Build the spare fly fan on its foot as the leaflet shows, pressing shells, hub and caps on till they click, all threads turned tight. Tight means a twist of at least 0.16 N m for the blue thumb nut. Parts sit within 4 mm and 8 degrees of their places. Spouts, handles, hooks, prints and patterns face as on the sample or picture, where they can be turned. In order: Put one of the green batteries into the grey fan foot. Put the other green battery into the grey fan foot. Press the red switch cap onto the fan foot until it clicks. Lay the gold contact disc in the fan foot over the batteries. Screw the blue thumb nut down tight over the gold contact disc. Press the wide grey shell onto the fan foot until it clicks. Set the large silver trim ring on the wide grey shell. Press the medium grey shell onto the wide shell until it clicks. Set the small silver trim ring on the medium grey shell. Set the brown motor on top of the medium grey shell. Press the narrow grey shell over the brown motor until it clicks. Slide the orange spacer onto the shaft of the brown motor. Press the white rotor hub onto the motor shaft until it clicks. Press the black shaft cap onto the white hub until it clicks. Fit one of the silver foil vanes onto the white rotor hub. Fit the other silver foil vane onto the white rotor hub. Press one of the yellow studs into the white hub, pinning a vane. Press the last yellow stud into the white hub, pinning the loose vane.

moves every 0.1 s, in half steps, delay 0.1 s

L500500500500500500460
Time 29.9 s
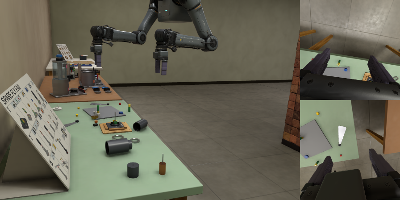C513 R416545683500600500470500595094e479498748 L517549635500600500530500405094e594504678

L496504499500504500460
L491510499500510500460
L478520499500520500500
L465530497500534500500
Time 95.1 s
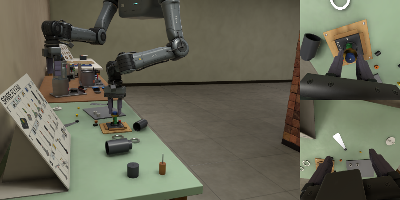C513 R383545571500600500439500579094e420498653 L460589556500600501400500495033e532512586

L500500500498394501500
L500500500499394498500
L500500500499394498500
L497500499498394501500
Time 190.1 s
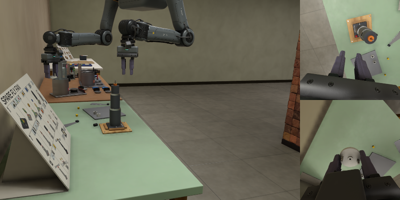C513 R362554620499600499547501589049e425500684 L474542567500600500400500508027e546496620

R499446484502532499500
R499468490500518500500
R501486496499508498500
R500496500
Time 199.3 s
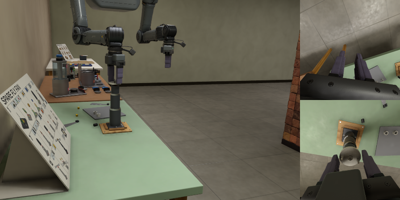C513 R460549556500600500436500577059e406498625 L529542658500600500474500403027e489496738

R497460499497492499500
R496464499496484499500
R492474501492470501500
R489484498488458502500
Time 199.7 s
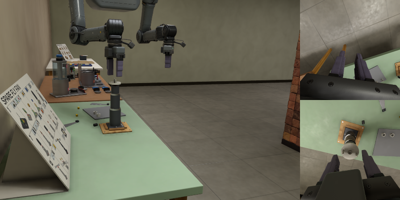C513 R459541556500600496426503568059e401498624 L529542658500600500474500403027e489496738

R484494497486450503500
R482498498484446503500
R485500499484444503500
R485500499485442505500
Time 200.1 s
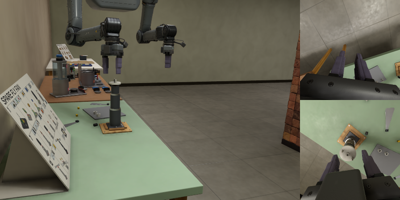C513 R456540556501599486408506538059e396500627 L529542658500600500474500403027e489496738

R483500500486442507500
R483500500488442508500
R483500500489444510500
R485500501489444510500
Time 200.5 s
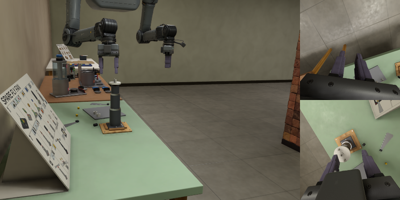C513 R452540556504597476401501488059e389501634 L529542658500600500474500403027e489496738

R484500501491442512500
R484500501494442513500
R484500501496442512500
R484500501498442511500
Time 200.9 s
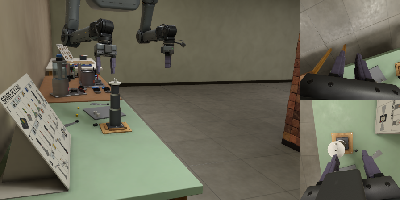C513 R448540556507596473416491446059e387502639 L529542658500600500474500403027e489496738

R482500504500442513500
R482500504500442513500
R484502503500442511500
R485502505501442510500
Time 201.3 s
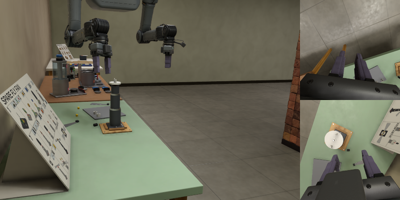C513 R445540557509597477449484415059e392503644 L529542658500600500474500403027e489496738

R483502506505442509500
R483502506507442508500
R485512505509444507500
R485524505508446506500
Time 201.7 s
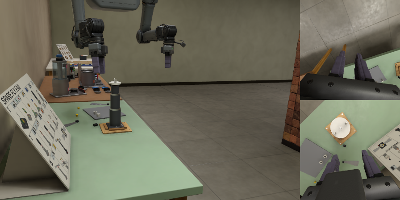C513 R441541558512598486491487401059e403502648 L529542658500600500474500403027e489496738

R487544506510450503500
R487564506509454501500
R489584504508460499500
R489596504508464499500
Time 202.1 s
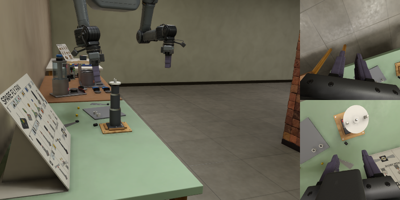C513 R438555559514599498526494404059e406502645 L529542658500600500474500403027e489496738

R489602506508466499500
R489602504508466497500
R489602504507464495500
R491598503506466494500
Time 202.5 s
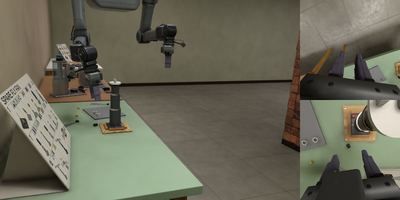C513 R436578560515599508551499414059e400501635 L529542658500600500474500403027e489496738

R491588505504470494500
R493574505505474496500
R495554504503482497500
R496530501501490497500
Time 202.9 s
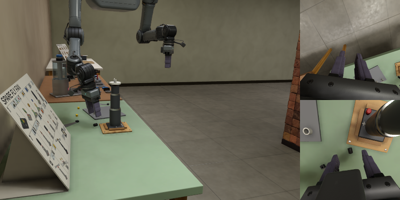C513 R435594561516598515567500426059e396499623 L529542658500600500474500403027e489496738

R496514501
R500504500
hold
hold
R500506500500500500465
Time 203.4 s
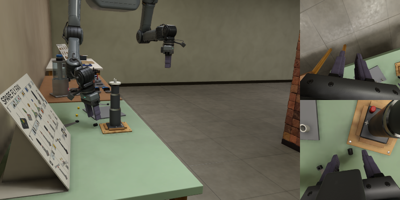C513 R434596561516597515568500427059e395498622 L529542658500600500474500403027e489496738

R500514500
R502526499
R502536499
R502534499500500500500
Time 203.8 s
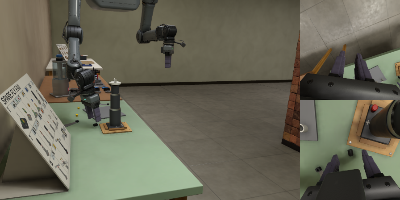C513 R435601561517597515568500427046e396497618 L529542658500600500474500403027e489496738

R500528500
R498518501
R499508498
R500504500
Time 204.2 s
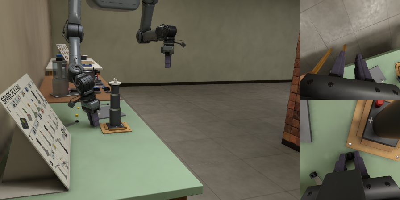C513 R434606561516597516569500427024e398495614 L529542658500600500474500403027e489496738

hold
hold
hold
R500500500500500500476
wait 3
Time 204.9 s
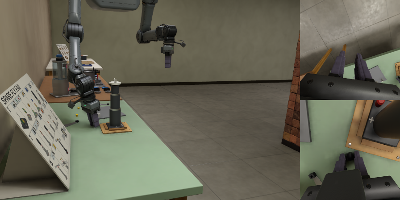C513 R435606561516597515569500427024e398495614 L529542658500600500474500403027e489496738

hold
hold
R500496500
R500492500
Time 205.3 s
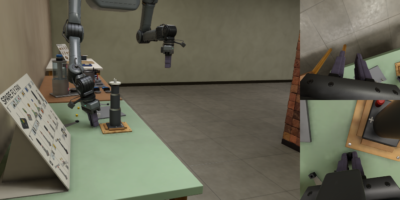C513 R435606561516597515569500427014e398495614 L529542658500600500474500403027e489496738

R500482500498498501500
R502468499495496498500
R503454497488494496500e477522557
R503440497478488493500e470524572
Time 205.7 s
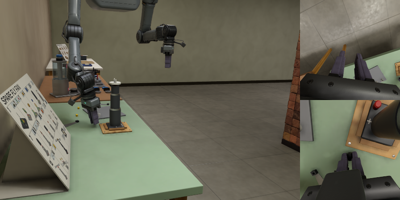C513 R435600561517598513570497429014e394498622 L529542658500600500474500403027e489496738

R504430494468480492500e456522579
R506422492459474491500
R509418490453472493500
R511416490449472494500
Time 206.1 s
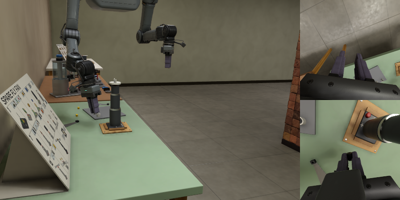C513 R436584559522597490579476444014e381502638 L529542658500600500474500403027e489496738

R513414489448470497500e408486540
R511414490449470499500e407478526
R514414491448474501500e408470509
R511412490445476506500e416466495
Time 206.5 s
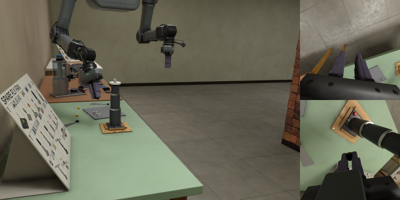C513 R438566557529587460588459475014e361497644 L529542658500600501474500403027e489496738

R512412492444476509500e430468488
R512412492444478511500e450474486
R516420492446482515500e478488486
R527432493445484517500e510504492
